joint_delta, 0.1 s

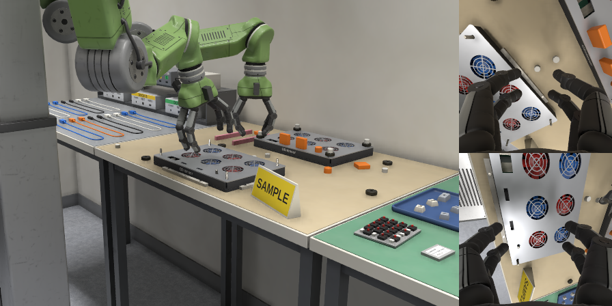R joints -32 -68 73 98 25 -107 65, 331 -92 104, 31 0 -95, 95 -1 31, 93, tips 19 -57 147, 18 52 147, -18 52 147, -18 -53 147. L joints -30 12 50 37 136 124 -51, 521 -53 86, 0 2 -100, 79 -61 -1, 46, tips 18 33 147, 18 -29 147, -18 -30 147, -18 29 146. Torso joints 749. Base. Camera -424 -1016 382, 64 72 -26, 75 -66 1

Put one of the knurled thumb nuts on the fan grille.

R507521488504508486483484t500507500i500489500m500489500r500511500 L518484508517488515697490t500495500i500505500m500505500r500495500 T498 B500500500
